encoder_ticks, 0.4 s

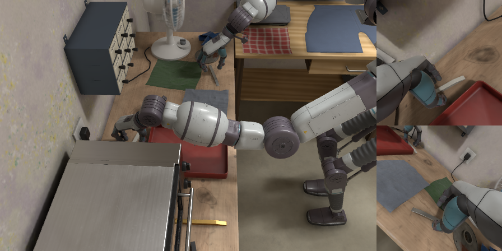R joints 86 57 -71 119 42 -65 51, 698 -192 874, 3 -1 -100, 97 23 2, 47, tips 21 24 153, 30 91 154, 6 91 154. L joints 78 13 -12 59 25 -69 -10, 1001 248 847, 2 0 -100, -97 23 -2, 47, tips 22 -24 153, 30 -92 155, 6 -92 154. Torso joints 436. Base. Camera 677 1075 1855, 8 -67 -74, -100 -7 -4
3027,2699,1241,3397,2528,1304,2629,47,21,24,153,30,91,154,6,91,154,2937,2196,1906,2714,2331,1260,1936,47,22,-24,153,30,-92,155,6,-92,154,436,0,0,2048

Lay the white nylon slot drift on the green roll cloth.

3022,2711,1240,3402,2542,1330,2601,47,21,24,153,30,92,155,6,91,154,2935,2195,1905,2716,2330,1259,1938,47,22,-24,153,30,-91,155,6,-92,154,436,0,0,2048
